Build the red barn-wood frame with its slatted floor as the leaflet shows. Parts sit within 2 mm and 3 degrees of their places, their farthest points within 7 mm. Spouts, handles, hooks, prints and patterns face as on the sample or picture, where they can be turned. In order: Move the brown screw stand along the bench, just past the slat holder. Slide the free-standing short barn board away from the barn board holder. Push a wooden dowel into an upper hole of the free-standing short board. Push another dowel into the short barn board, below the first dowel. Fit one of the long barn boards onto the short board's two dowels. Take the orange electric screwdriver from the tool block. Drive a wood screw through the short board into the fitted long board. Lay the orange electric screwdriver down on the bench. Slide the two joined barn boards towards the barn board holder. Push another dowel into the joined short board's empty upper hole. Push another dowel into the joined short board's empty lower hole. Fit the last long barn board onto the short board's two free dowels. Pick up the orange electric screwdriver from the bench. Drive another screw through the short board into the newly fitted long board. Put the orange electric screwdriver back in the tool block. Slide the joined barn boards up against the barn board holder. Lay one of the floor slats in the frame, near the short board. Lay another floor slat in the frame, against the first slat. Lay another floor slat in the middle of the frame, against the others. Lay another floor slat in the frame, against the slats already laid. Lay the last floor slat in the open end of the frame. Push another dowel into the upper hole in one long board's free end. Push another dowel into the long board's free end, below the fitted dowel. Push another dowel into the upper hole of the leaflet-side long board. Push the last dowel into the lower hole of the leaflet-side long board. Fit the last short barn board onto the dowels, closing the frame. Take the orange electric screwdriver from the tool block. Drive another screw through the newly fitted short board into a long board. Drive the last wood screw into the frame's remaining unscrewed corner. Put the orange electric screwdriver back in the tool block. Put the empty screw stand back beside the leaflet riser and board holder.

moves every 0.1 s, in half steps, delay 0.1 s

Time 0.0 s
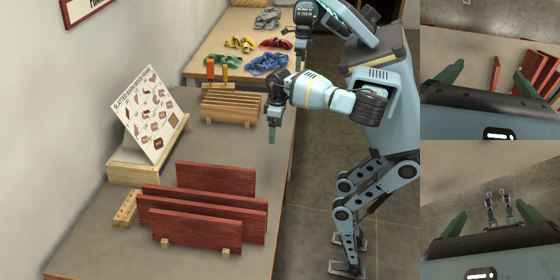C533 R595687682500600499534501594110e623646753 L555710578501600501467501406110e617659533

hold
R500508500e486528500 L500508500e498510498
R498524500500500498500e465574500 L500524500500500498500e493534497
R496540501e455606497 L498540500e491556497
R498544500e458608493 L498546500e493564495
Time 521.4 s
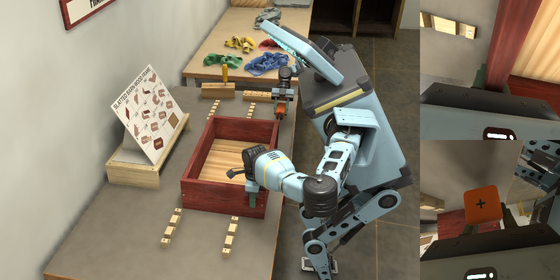C533 R580763707482564425597500477042e664705752 L533765545500600500524500597019e574699479

hold
R500498500
R498498502
R496498503
hold
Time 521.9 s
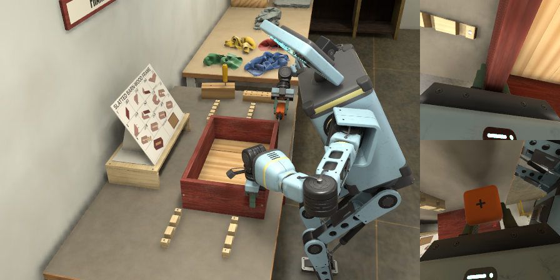C533 R580762708482564425597500477042e664705752 L533765545500600500524500597019e574699479

R498500498
R499502496
R499502494
R499502492
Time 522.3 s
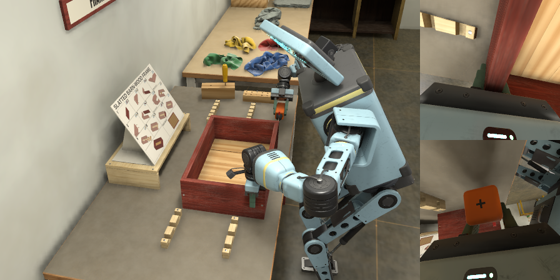C533 R579763707482564425597500477042e663705753 L533765545500600500524500597019e574699479

R499504492
hold
R501500492
R500498490
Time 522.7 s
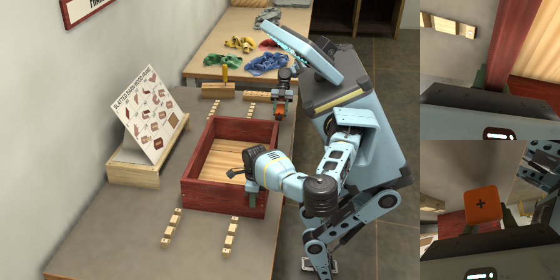C533 R579764707482564426597500476042e663705753 L533765545500600500524500597019e574699479

R499498492
R498498490
hold
R500496488
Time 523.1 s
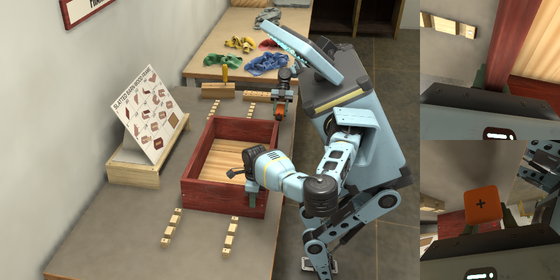C533 R579764706482565426597500476042e662704753 L533765545500600500524500597019e574699479

hold
hold
hold
hold
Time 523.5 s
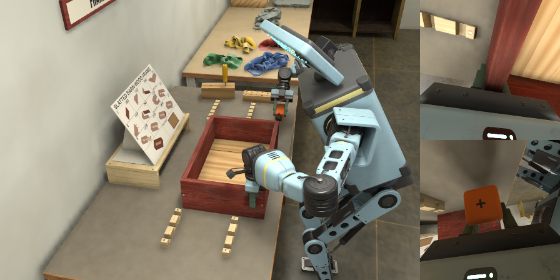C533 R579764706482565426597500476042e663704753 L533765545500600500524500597019e574699479

R501498494
R502496500
R501494506
R502494512
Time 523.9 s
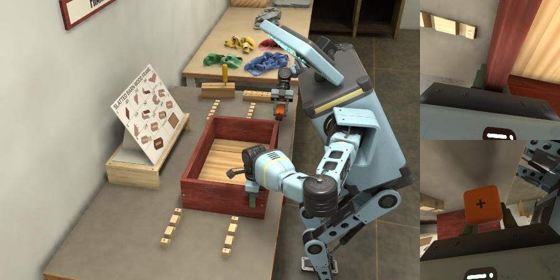C533 R579763706482564425597500477042e663704753 L533765545500600500524500597019e574699479

hold
R503496504
Re504506497
R500498500
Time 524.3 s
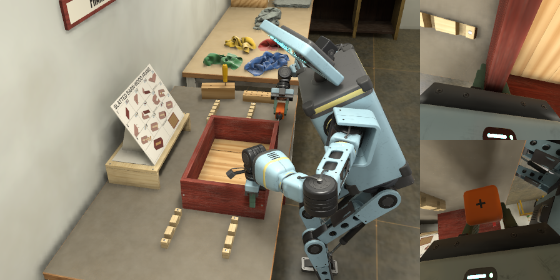C533 R580763708482564425597500477042e663704753 L533765545500600500524500597019e574699479

hold
hold
R500496502
R502492502
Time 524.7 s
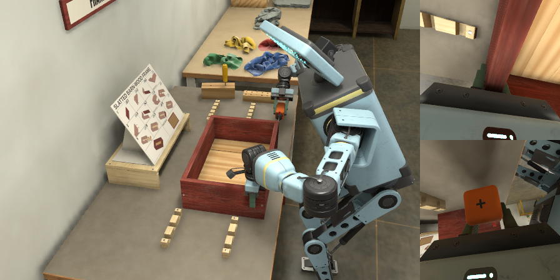C533 R580763708482564425597500477042e663705753 L533765545500600500524500597019e574699479

R502494500
R500498498
R499502496
R499504494
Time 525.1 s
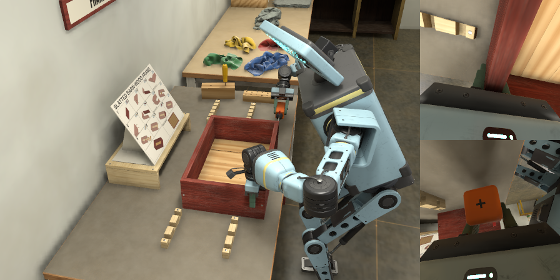C533 R580762708482564425597500477042e664705752 L533765545500600500524500597019e574699479

R499504492
R499502492
R499502494
R499500492
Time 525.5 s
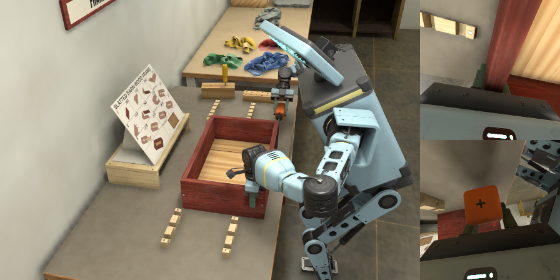C533 R579763707482564426597500476042e663705753 L533765545500600500524500597019e574699479

R498498490
R498496488
R500496486
R499496484
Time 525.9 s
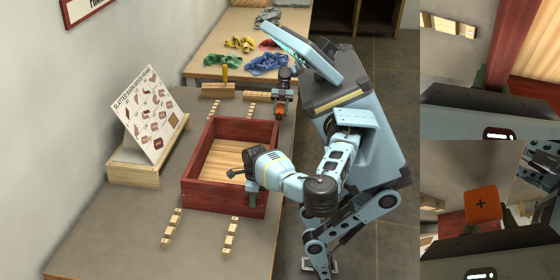C533 R579763707482565426597500476042e663704753 L533765545500600500524500597019e574699479

hold
hold
hold
R498496488
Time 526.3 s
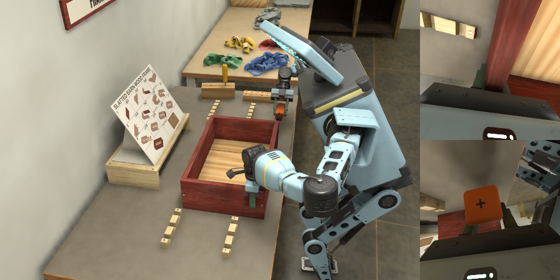C533 R579763707482566427597500476042e663704753 L533765545500600500524500597019e574699479

R499496492
R502496498
R503494504
R501494508
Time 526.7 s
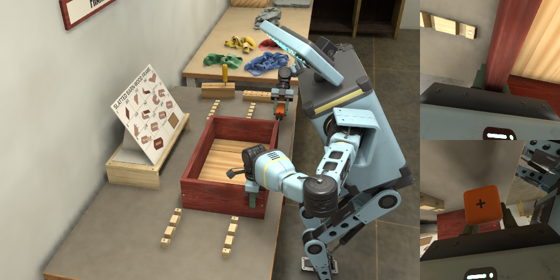C533 R580763707482564425597500477042e663704753 L533765545500600500524500597019e574699479

R502494510
hold
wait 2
R500500500
R502504498
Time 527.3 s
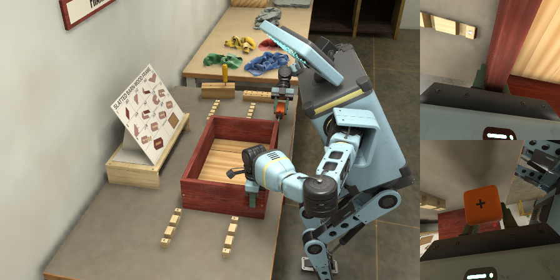C533 R580762708482564425597500477042e664704752 L533765545500600500524500597019e574699479

hold
R502502498
R499502496e498508500
R499502494
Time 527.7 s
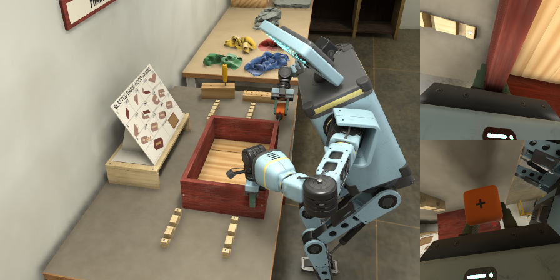C533 R580763708482564425597500477042e664704753 L533765545500600500524500597019e574699479

R499502492
R499504492
hold
R500500498
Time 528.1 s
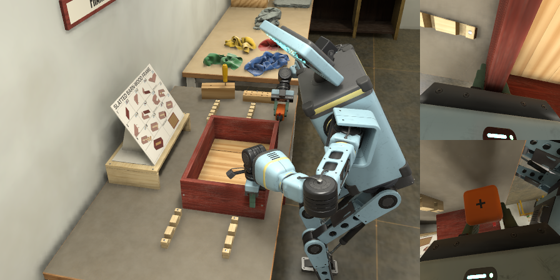C533 R580764706482564425597500477042e663705753 L533765545500600500524500597019e574699479

R500500498
R499498496
R499498496
R499498496
